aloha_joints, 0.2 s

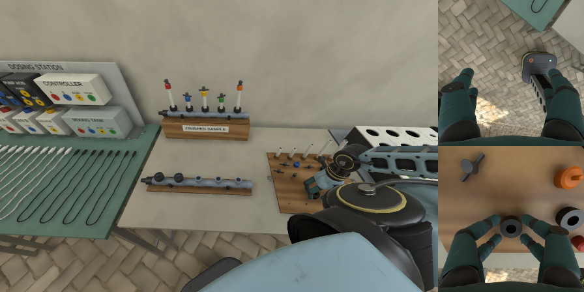R joints 51 128 -97 126 -93 45 -61, 167 -506 830, 0 0 -100, -53 -85 0, 31, tips 19 -24 131, 19 23 131, -19 23 131, -19 -24 131. L joints 118 95 -95 126 -77 110 -56, 327 375 1068, 0 0 -100, 0 -100 0, 112, tips 19 66 131, 19 -66 131, -19 -66 131, -19 66 131. Torso joints 688. Base. Head -29 47. Camera 121 -40 1389, 60 -33 -73, -49 -87 0
[2.068, 1.650, -1.652, 2.205, -1.348, 1.925, -0.974, 1.00, 0.019, 0.066, 0.131, 0.019, -0.066, 0.131, -0.019, -0.066, 0.131, -0.019, 0.066, 0.131, 0.890, 2.239, -1.699, 2.206, -1.619, 0.787, -1.060, 0.28, 0.019, -0.024, 0.131, 0.019, 0.023, 0.131, -0.019, 0.023, 0.131, -0.019, -0.024, 0.131, 0.688, 0.000, 0.000, 0.000, -0.513, 0.818]

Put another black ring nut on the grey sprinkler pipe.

[2.068, 1.650, -1.652, 2.205, -1.348, 1.925, -0.974, 1.00, 0.019, 0.066, 0.131, 0.019, -0.066, 0.131, -0.019, -0.066, 0.131, -0.019, 0.066, 0.131, 0.885, 2.221, -1.714, 2.198, -1.639, 0.768, -1.045, 0.28, 0.018, -0.023, 0.131, 0.019, 0.024, 0.131, -0.019, 0.024, 0.131, -0.019, -0.024, 0.131, 0.688, 0.000, 0.000, 0.000, -0.511, 0.818]
